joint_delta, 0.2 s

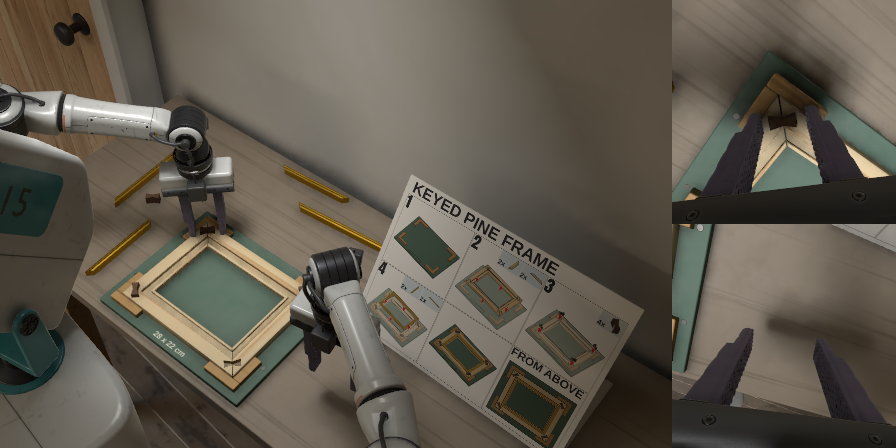R joints 101 37 -93 102 -80 92 -134, 450 -150 939, 0 0 -100, 32 -95 0, 64. L joints 111 46 -117 92 -76 78 94, 504 277 890, 1 0 -100, 80 -60 0, 46. Torso joints 310. Base. Camera 0 -657 2071, 44 49 -75, 74 -68 -1

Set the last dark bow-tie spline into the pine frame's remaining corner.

R500500500501500500501500 L510505504502505513497501 B500500500
